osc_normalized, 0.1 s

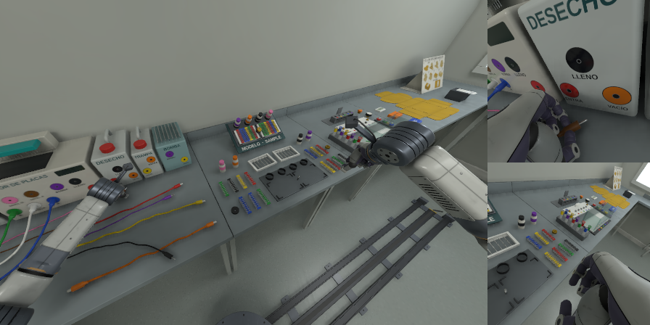R 528 -343 197, 19 22 -96, 74 -67 0, 13, tips 17 27 106, 17 67 108, 7 44 74, -10 40 66, -21 39 60. L 553 528 -3, 32 2 -95, -32 -94 -12, 0, tips 19 -37 106, 18 -58 108, 6 -44 67, -10 -40 60, -21 -40 54. Base. Head 0 43. Camera 132 -1 580, 73 0 -68, 0 -100 0

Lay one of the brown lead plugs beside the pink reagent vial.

[0.000, 0.000, 0.000, 0.000, 0.000, 0.000, 0.72, 0.000, 0.000, 0.000, 0.000, 0.000, 0.000, 0.000, 0.000, 0.000, 0.000, 0.000, 0.000, 0.000, 0.000, 0.000, 0.000, -0.008, 0.012, 0.001, -0.002, -0.021, 1.00, 0.006, -0.018, -0.016, 0.006, 0.016, -0.016, 0.000, 0.000, -0.011, 0.000, 0.000, 0.000, -0.001, -0.004, -0.008, 0.000, 0.000, 0.000, 0.000, 0.000]
